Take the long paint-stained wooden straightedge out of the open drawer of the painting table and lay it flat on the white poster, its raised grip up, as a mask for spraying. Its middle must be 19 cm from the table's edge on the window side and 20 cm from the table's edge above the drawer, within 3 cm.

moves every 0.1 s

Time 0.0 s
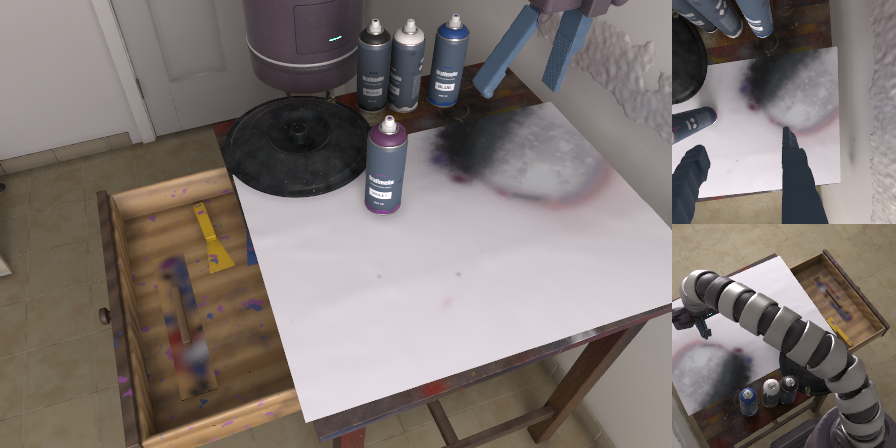C550 R586636434500600500594500533116e551531475

R499498501500500500490
R493494501500502499500
R484488501501505499483
R470480500502511498500
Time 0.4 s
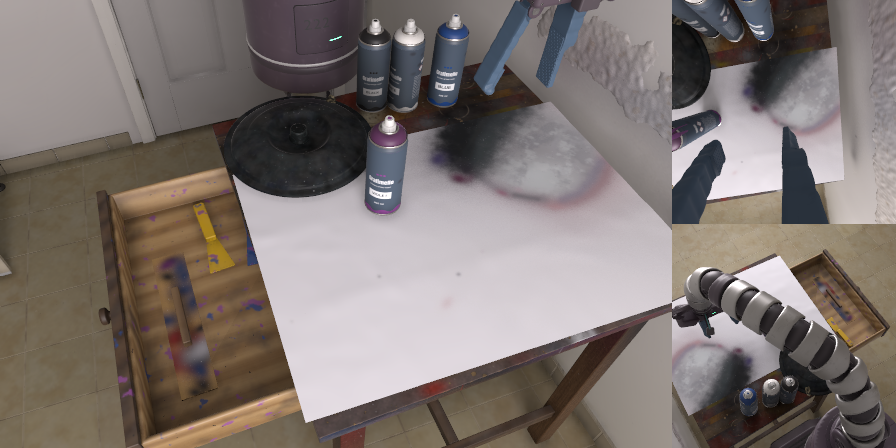C550 R583634435501600501596499530097e549528476

R458474499503516496489
R447472499504521494500
R444475498506524492489
R443478494506527489500
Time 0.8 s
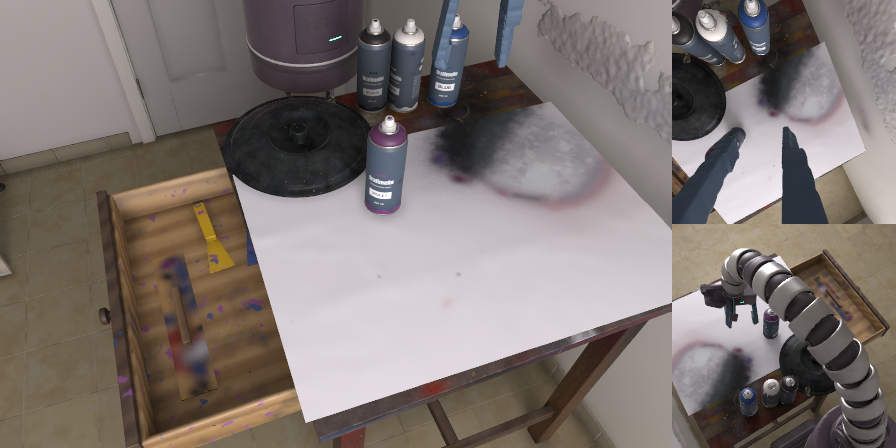C550 R559623434515599504599485495075e531514477

R442483492507529488489
R441488491508531487500
R441493488507532486489
R440496486507534485500
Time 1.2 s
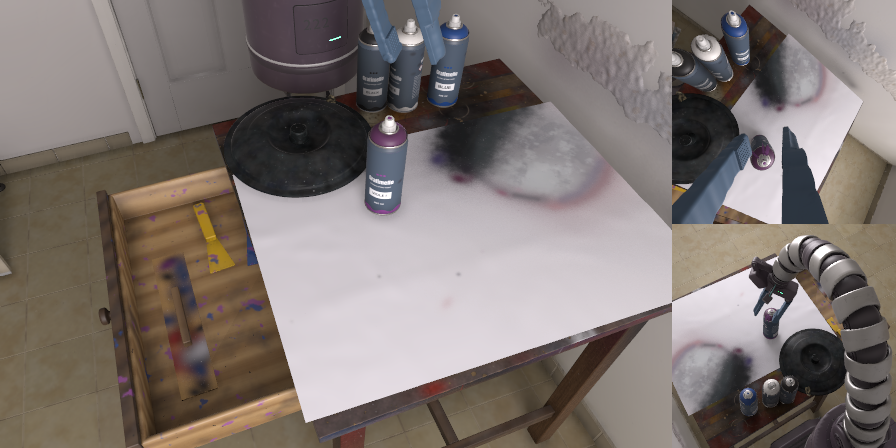C550 R534619429539592501579467448055e497508474

R442501485507534484490
R444506482507534484500
R444509482507535484489
R444513481507535484500e430526510
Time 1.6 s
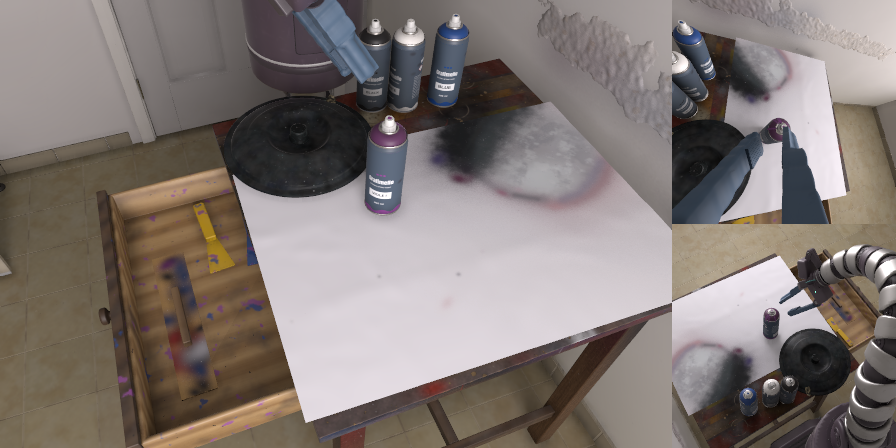C550 R508622422559579484531459414035e460516476

R445515480506534484494
R446517478506534486500
R448518480506533486500
R447522479505532487500
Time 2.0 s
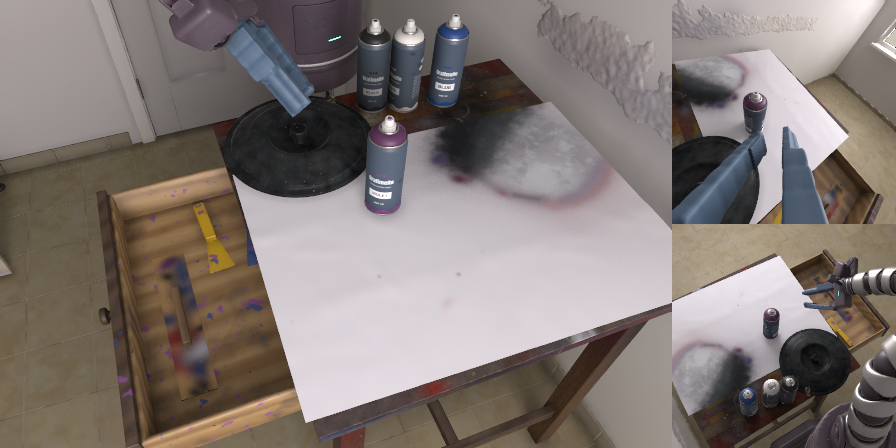C550 R484631413562566459475467409030e433531483

R447524479504530489500
R448525478504528490500
R449528478504527491500
R451531478504526493500
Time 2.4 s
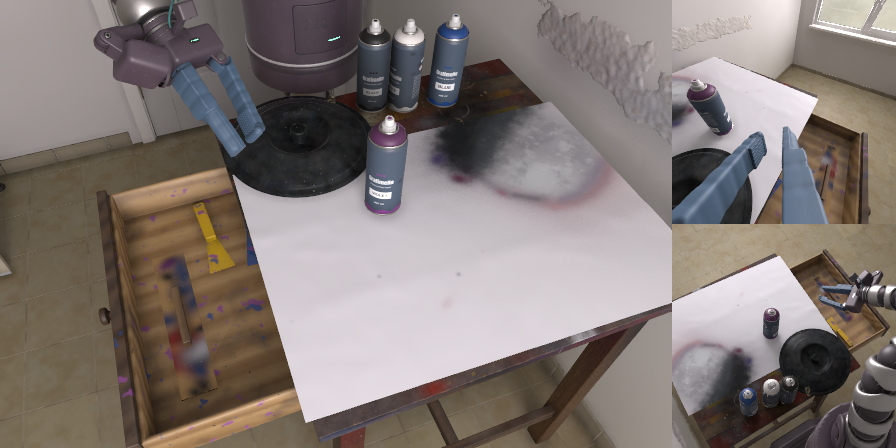C550 R460644404552560439436480426030e418549490

R451533478504525495500
R453536478504522497500e498528492
R455538478504520499500e502524481
R460541477504518501500e508525475
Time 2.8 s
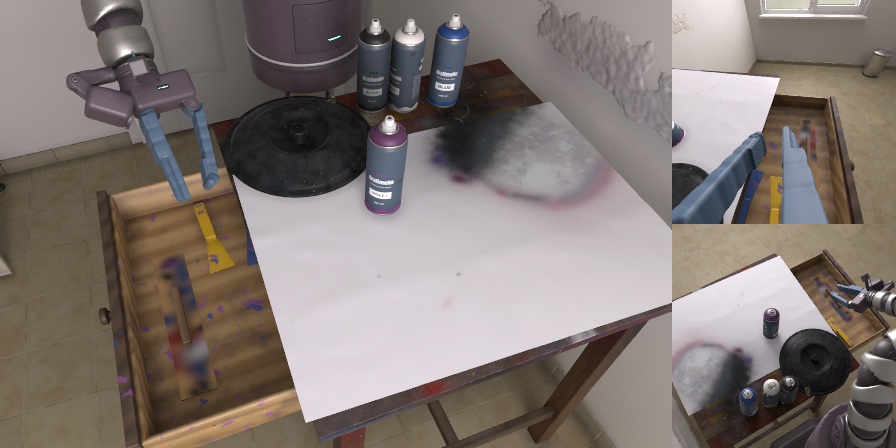C550 R439661396534561429415489449030e415562487

R464544475504516504500e516528471
R470546475504514506500e523530469
R478546476503511507500
R487541478502507508500
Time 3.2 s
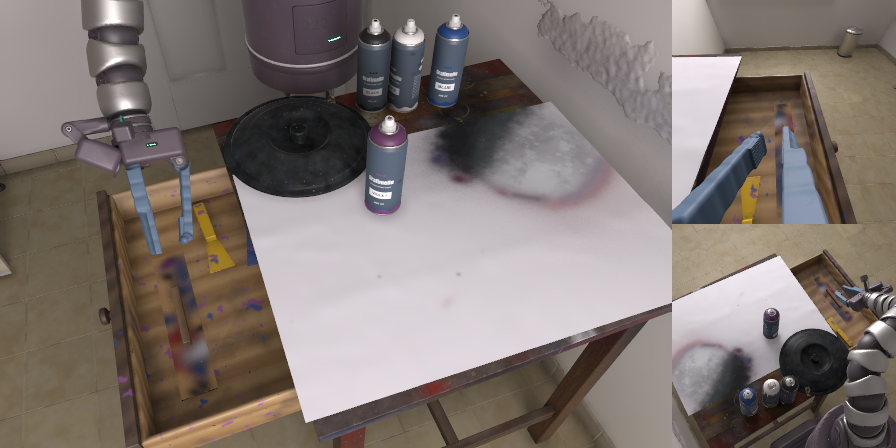C550 R427682386519568429408487463030e422576473

R495534481502504508500
R501524485501503507500
R503515489500502506500
R505506493
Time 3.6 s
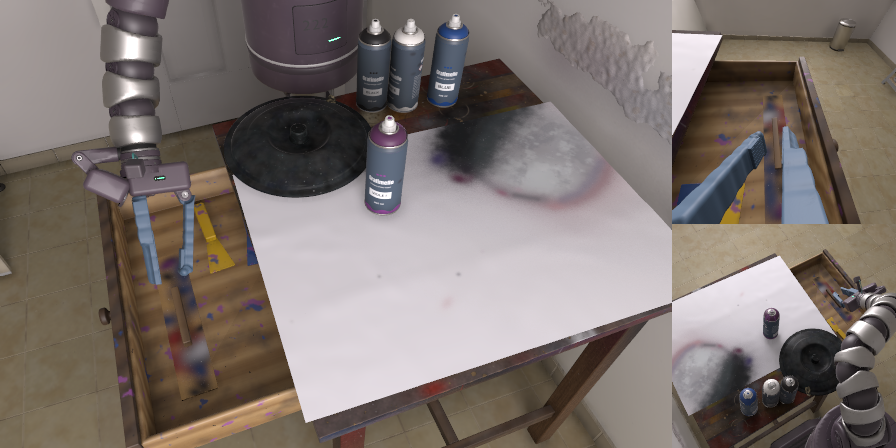C550 R425693381511570430408481466030e432586464

R505501497
hold
hold
hold
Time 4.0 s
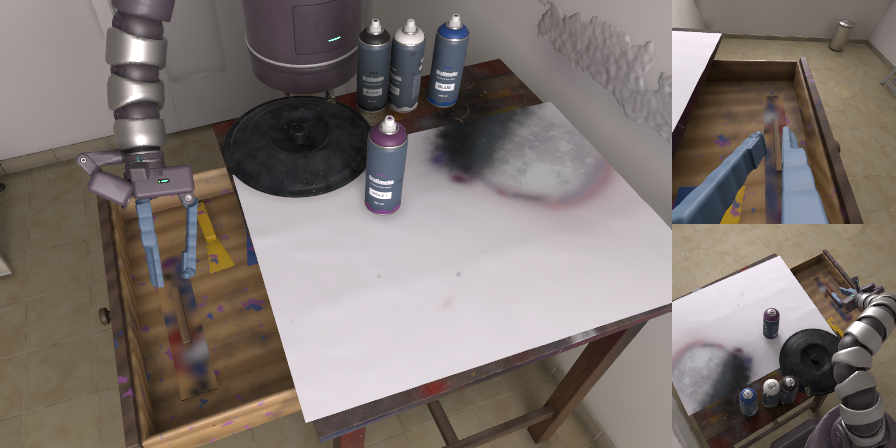C550 R426693380510570430408480466030e434587464

hold
hold
R502496501
hold
hold
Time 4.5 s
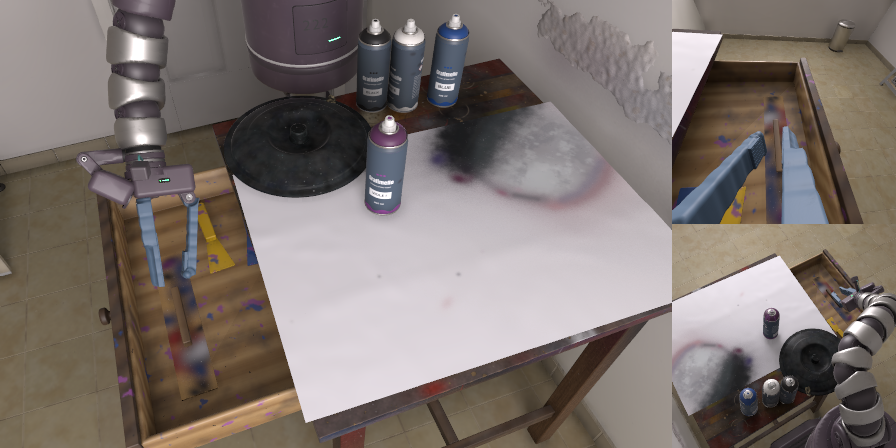C550 R426692380510570430408479466030e434587464

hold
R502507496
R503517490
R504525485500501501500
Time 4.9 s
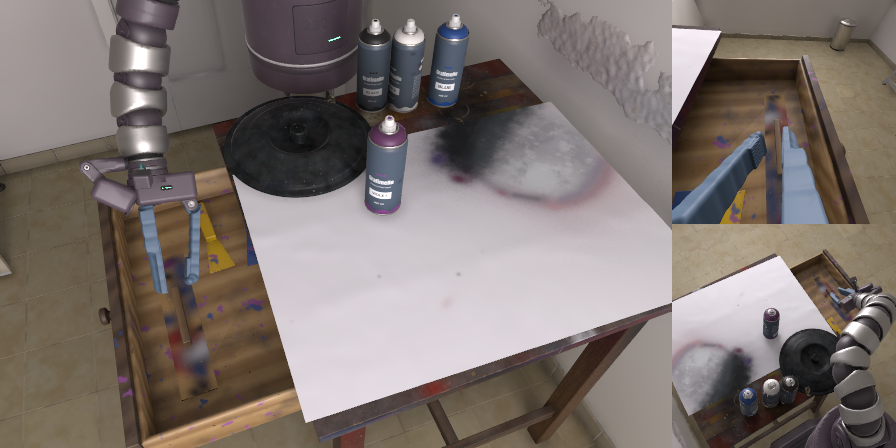C550 R427697378511570430408480465030e437591461

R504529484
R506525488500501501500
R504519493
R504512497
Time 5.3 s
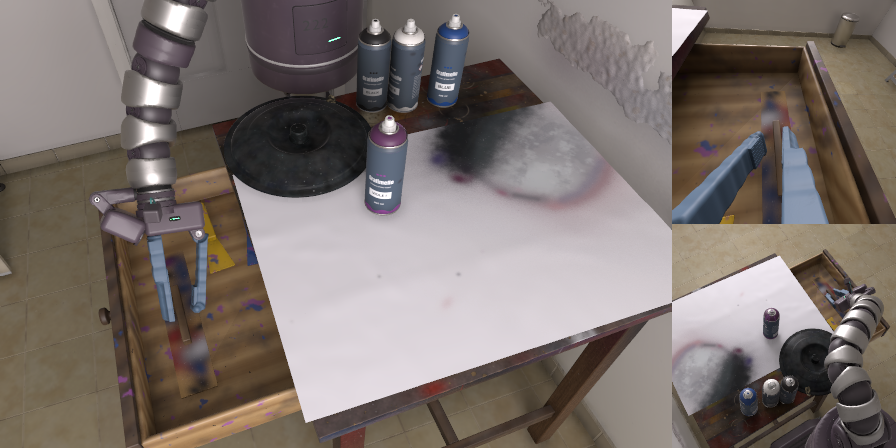C550 R428708372510571430408480466030e443603454

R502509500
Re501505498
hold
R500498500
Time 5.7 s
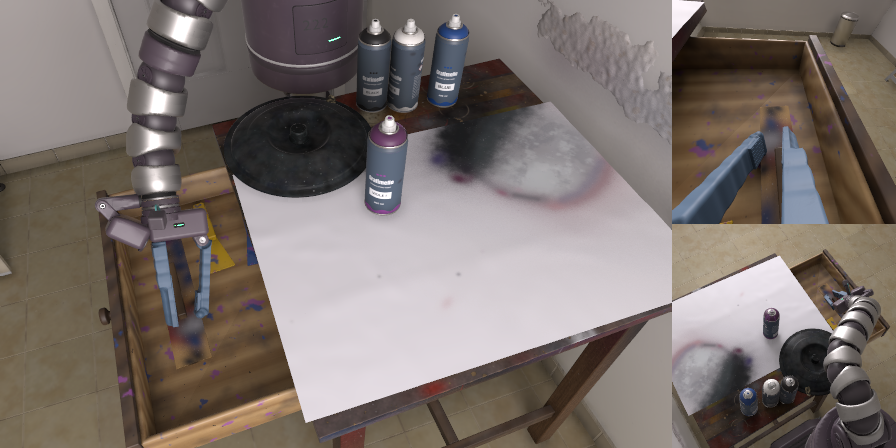C550 R429711372509571430408479467030e444606454

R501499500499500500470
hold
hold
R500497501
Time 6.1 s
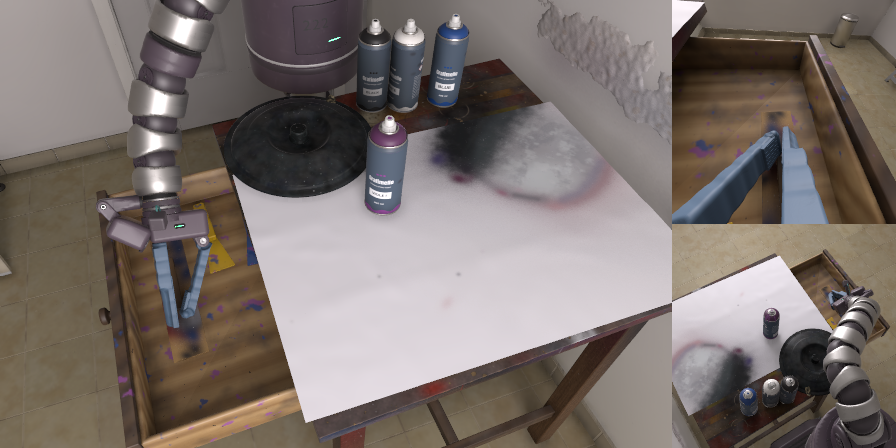C550 R429711372510570430408479467000e444607454

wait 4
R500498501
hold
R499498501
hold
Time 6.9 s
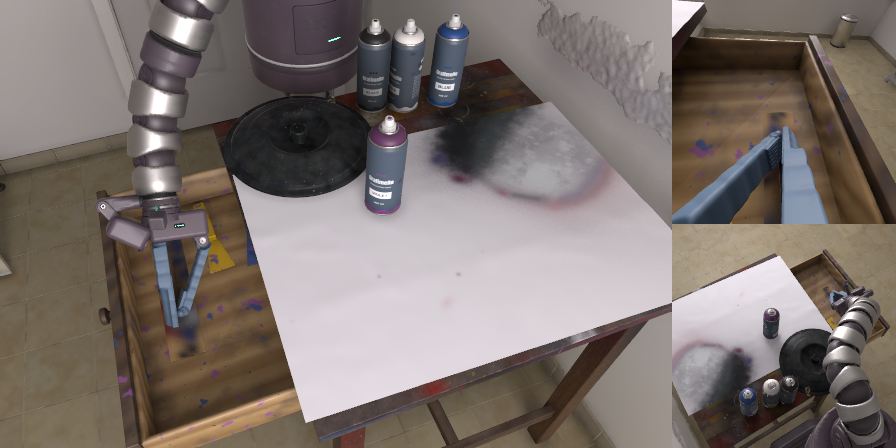C550 R429711372509570430408479467000e444607454

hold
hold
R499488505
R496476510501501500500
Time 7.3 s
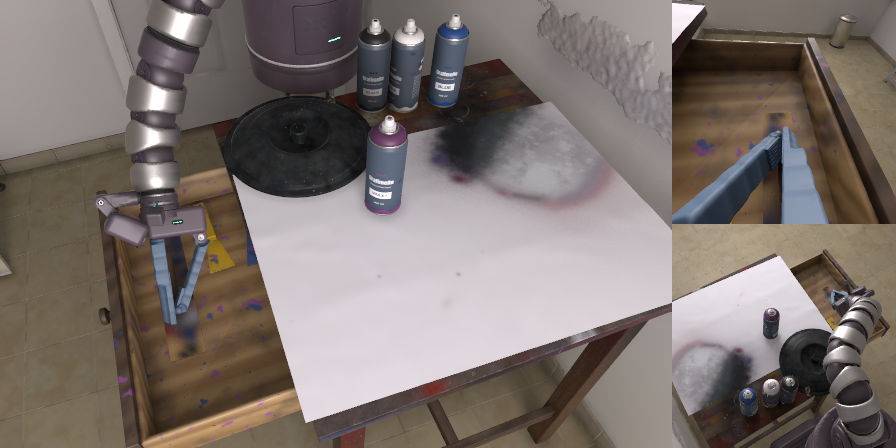C550 R428709373509570430408479467000e444605455

R490467521
R487466534501501500530
R483467541e461460536
R484474542501500500500e453465537
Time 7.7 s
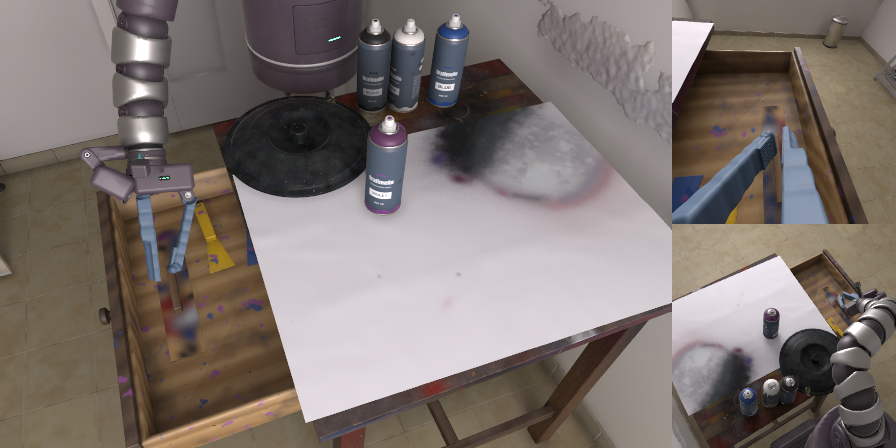C550 R421695388506571429407478470022e434589467

R483481537501500500500e457475532
R486490530e467486524
R492499518e479496509
R498505507e490503497
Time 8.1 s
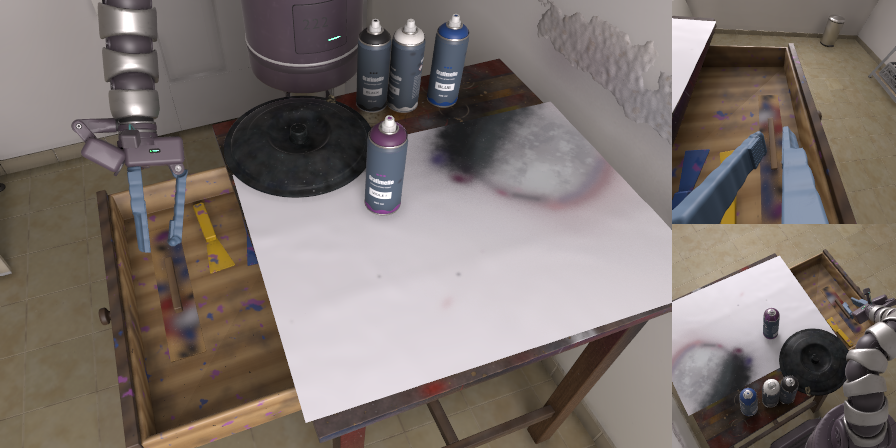C550 R417692398506571430407478470030e421582478

hold
R501500501
hold
hold
hold
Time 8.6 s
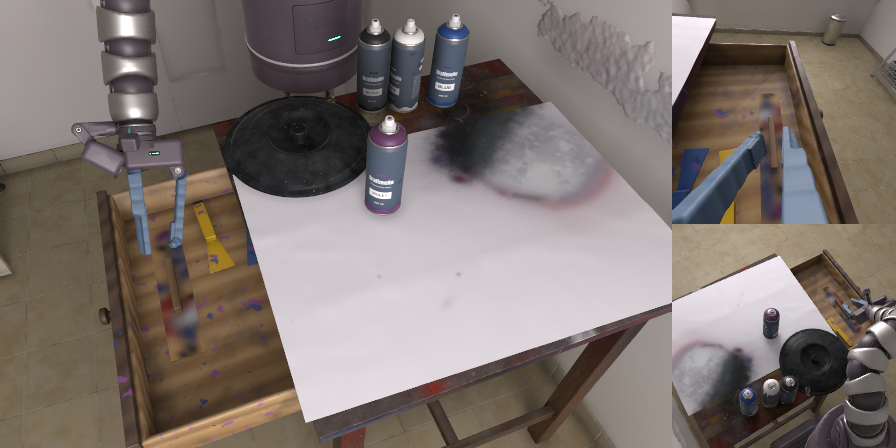C550 R417694398507572430407479469030e420583477

hold
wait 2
R505507495
R508516489
R510526485
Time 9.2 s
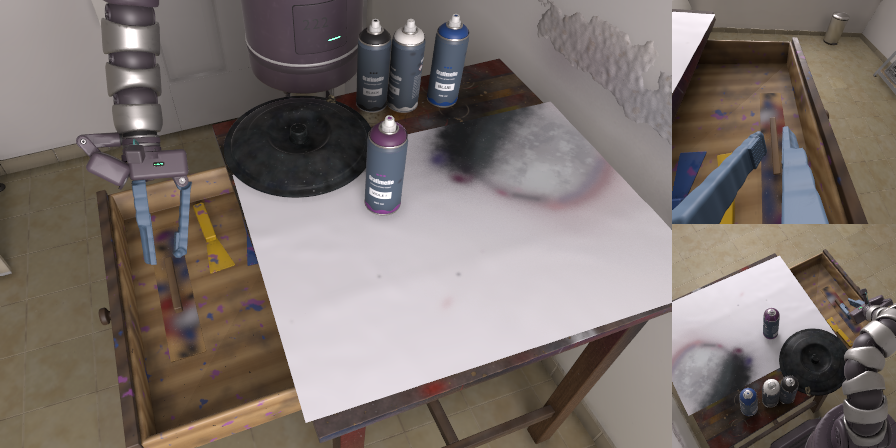C550 R419699394507572431407480469030e423587473

R510529484
R509525488
R507519493
R503514497
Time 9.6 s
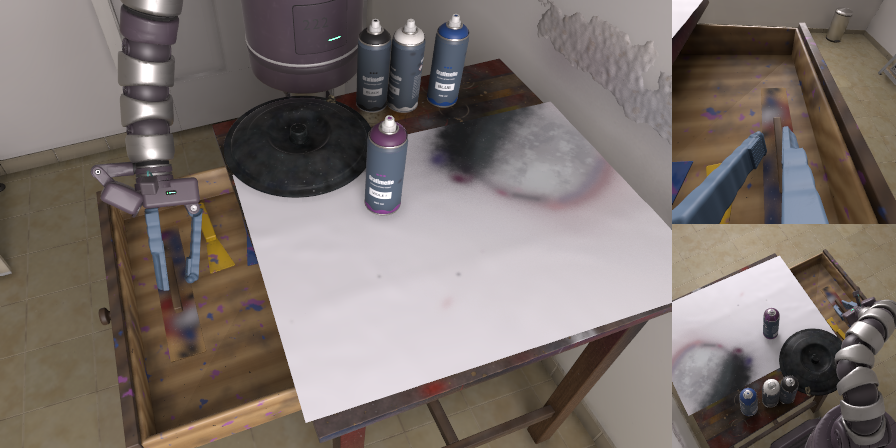C550 R422710389507572431407479469030e431598464

R502508499
R502503501
R501501502500500500500
hold
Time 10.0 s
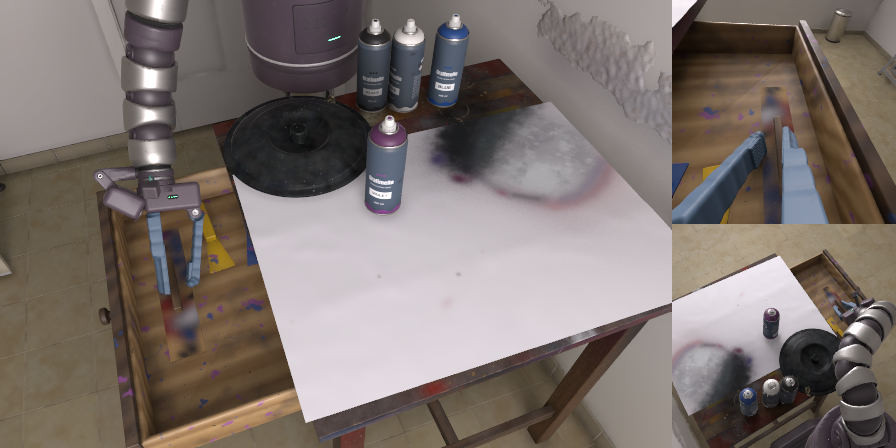C550 R423711389507571430407479469029e433600463

R501501502500500500471
hold
hold
hold
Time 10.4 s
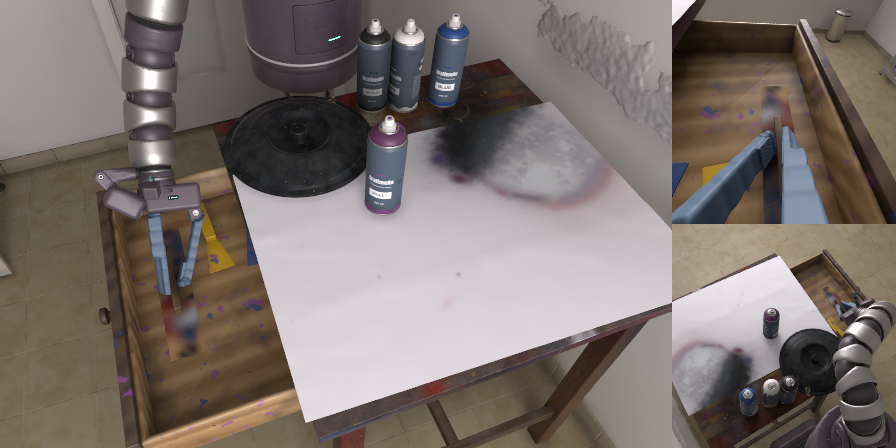C550 R423711389507571430407479469013e433601463

hold
hold
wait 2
R501488501
R502475501
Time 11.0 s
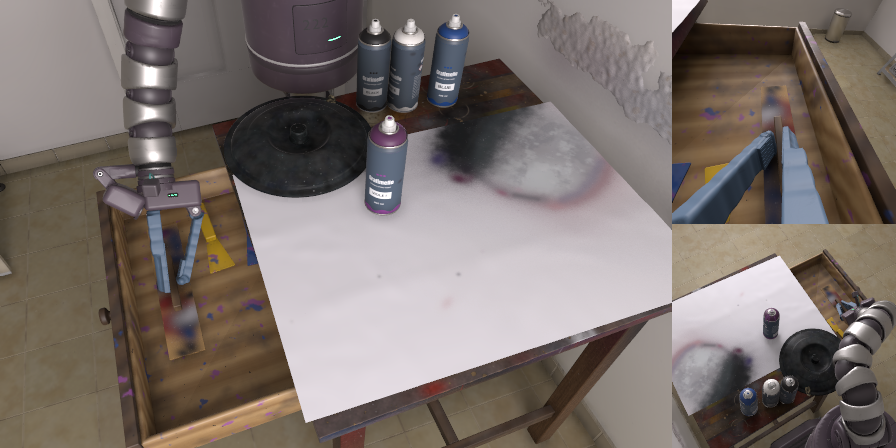C550 R423709389507571430407479469013e433599464

R505459500
R507449498
R514446498
R521448497e493455510
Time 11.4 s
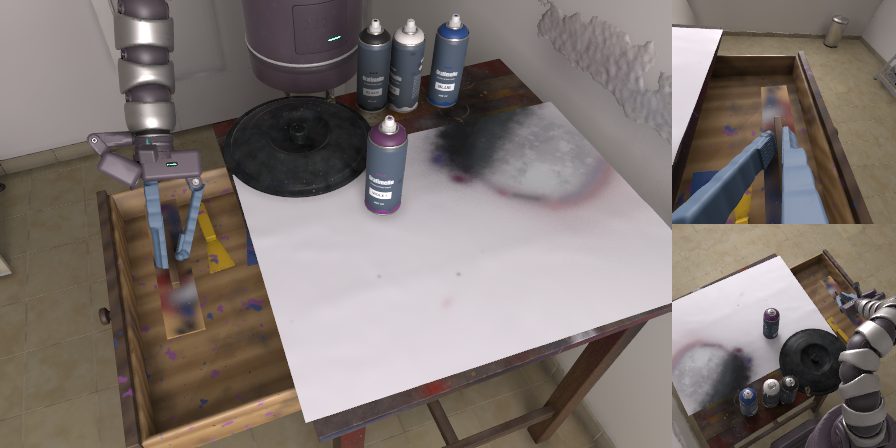C550 R426691389507571430407479470013e430582471

R530452495500496500500e497460504
R539459496501491500500
R545468494500488500500
R551476494500485499500
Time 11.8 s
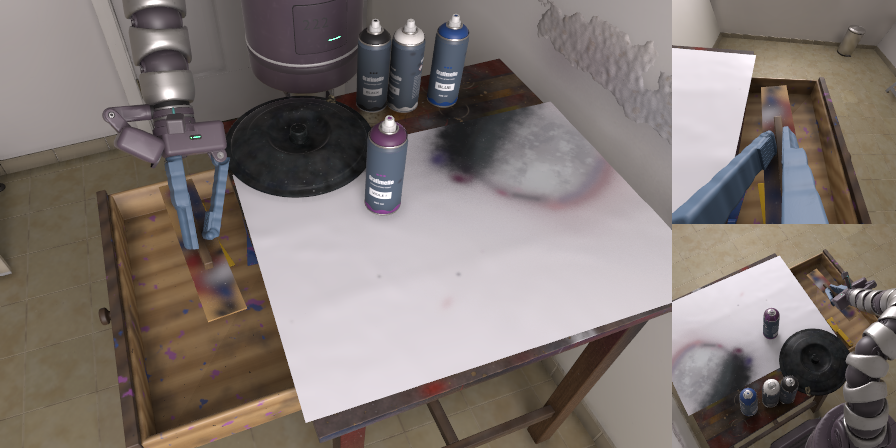C550 R445674385515572432412479458013e432568472

R552481493500482499500
R553487495500480500500
R552493497500480500500
R551493497499481499500
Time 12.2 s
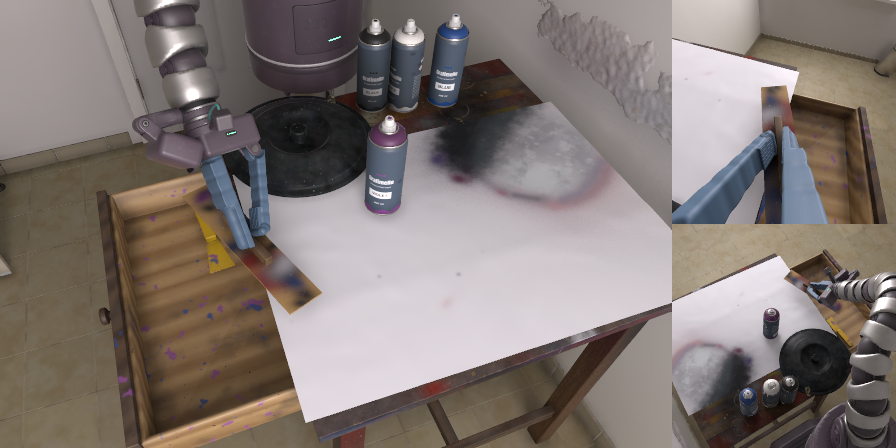C550 R468670381533572439427479435013e441560460

R550495497499480499500
R549497496499480499500
R550500495500481499500
R552502496500481499500
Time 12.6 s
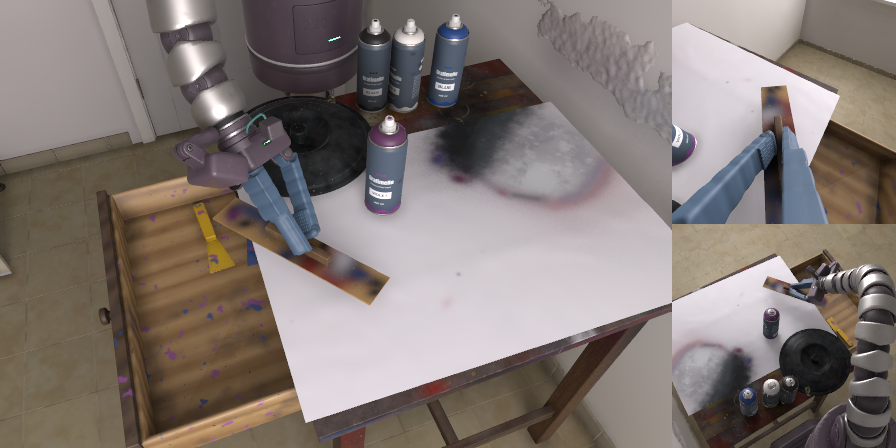C550 R489670378549572452448480417013e452561450

R554502495499481500500
R554504496498483500500
R554506494498486499500
R552508495499489499500
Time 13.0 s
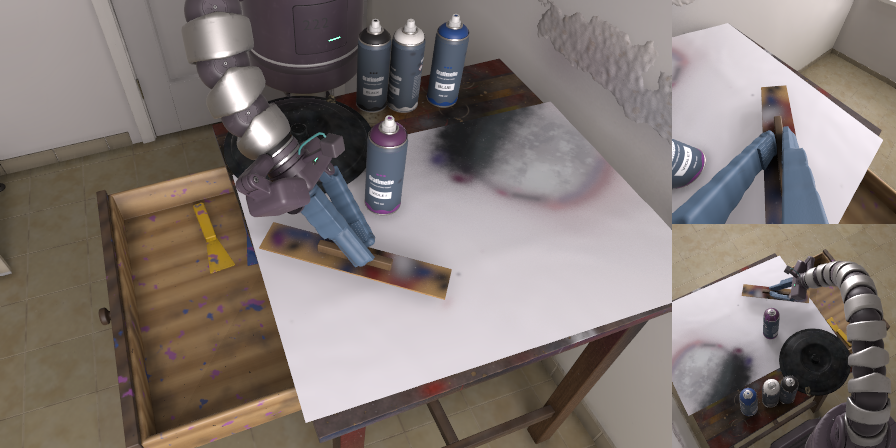C550 R513673375559572465469480407013e464568441

R543508494499494499500
R534508496
R524505496
R516502498
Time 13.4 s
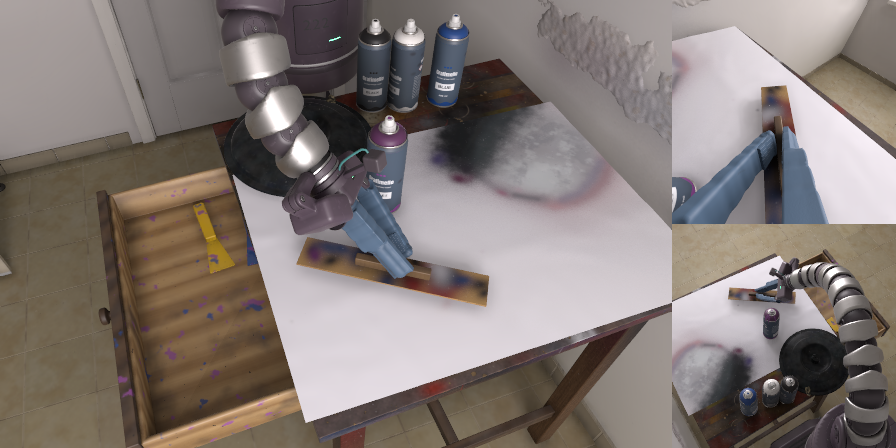C550 R525677373561572467472480406013e474574438

R508500500
hold
hold
hold
R500504501
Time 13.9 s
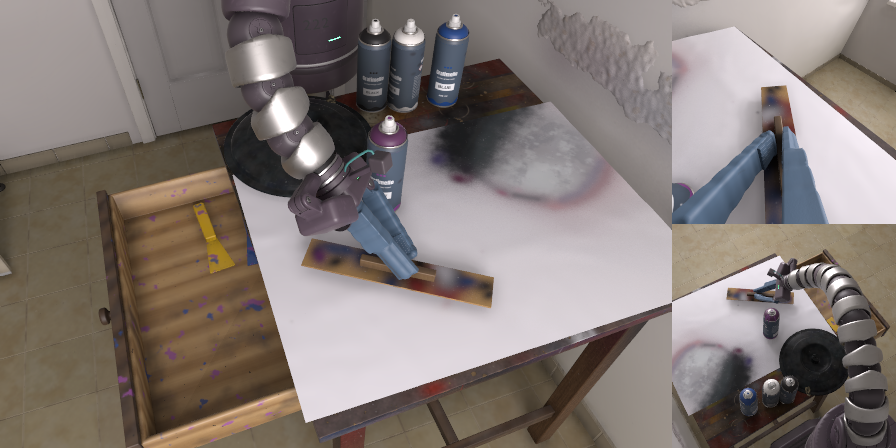C550 R527677373561572466472480406013e475575438

R500510500
R500512500499499500500
R500510502
R500507502
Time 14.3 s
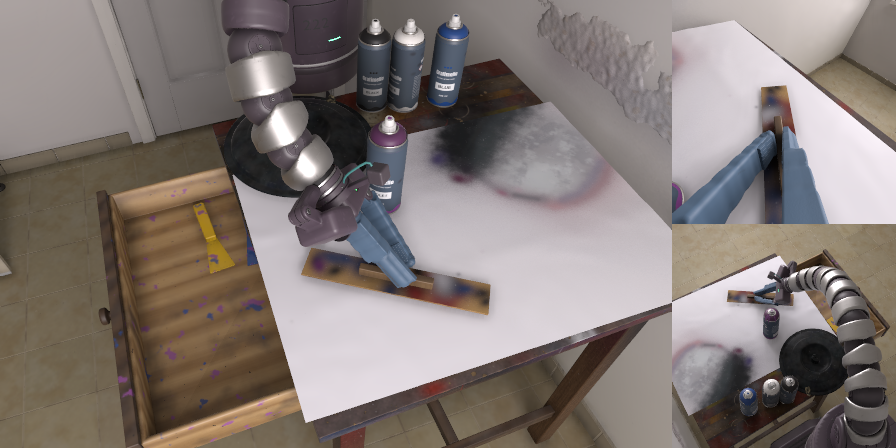C550 R527683373561571466473479406013e474580437

R501504501
R501502501
hold
hold
R501500502500500500510
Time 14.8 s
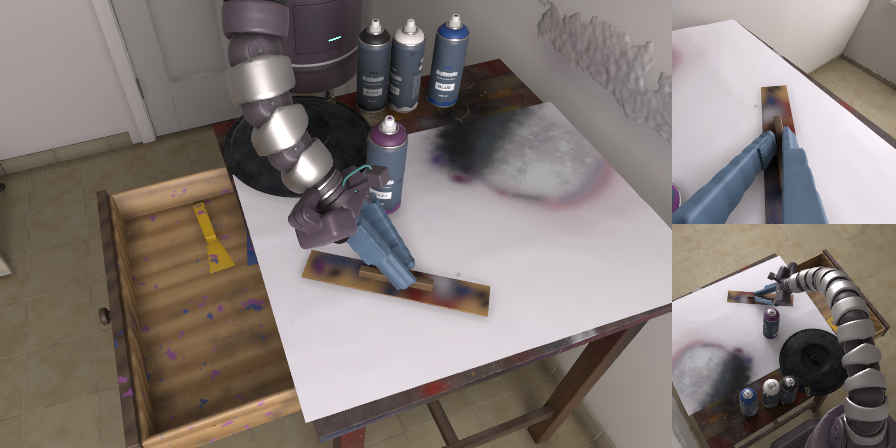C550 R527684372562571466472479406012e474581437

hold
hold
hold
R500493500
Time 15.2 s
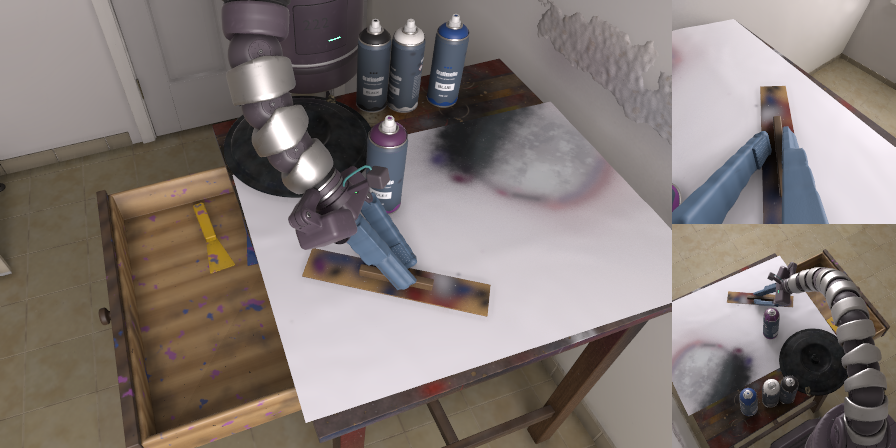C550 R527684373562571466473479406023e474581437

R498484498
R494471498500500501518
R489459499
R485454501500500500535
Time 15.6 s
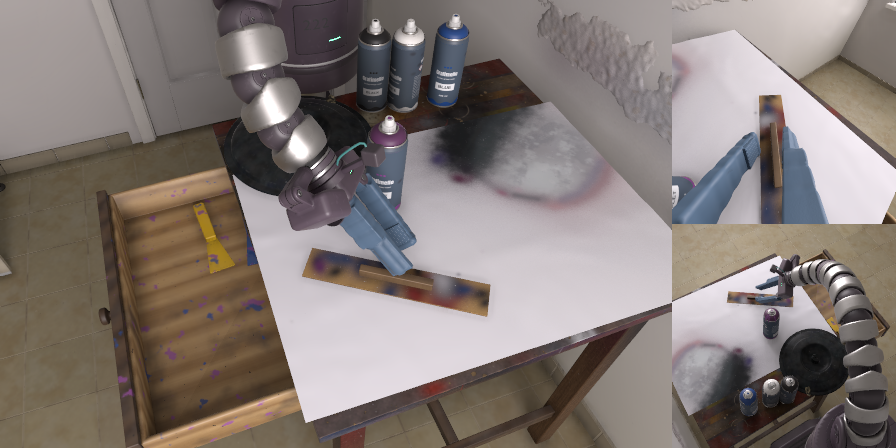C550 R523670372561571466472479406044e473572438

R482454501
R482460502501500500519
R483466502
R487475503
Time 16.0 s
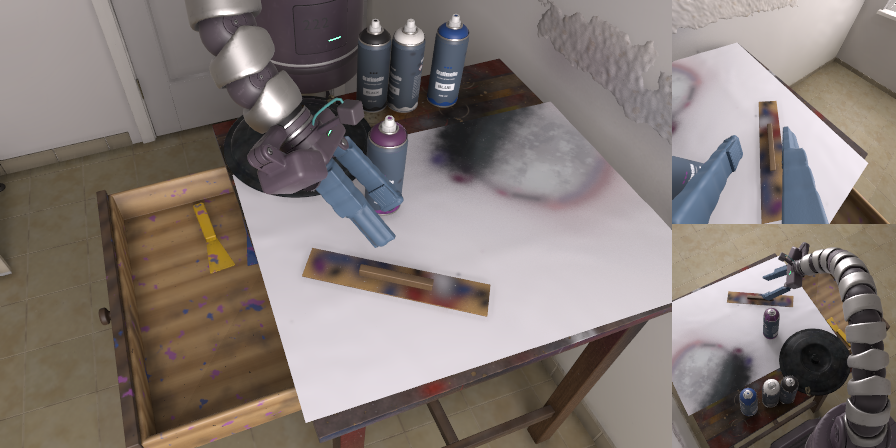C550 R516655372561572466472479406070e468557442

R491484503
R496490502
R498494501
hold
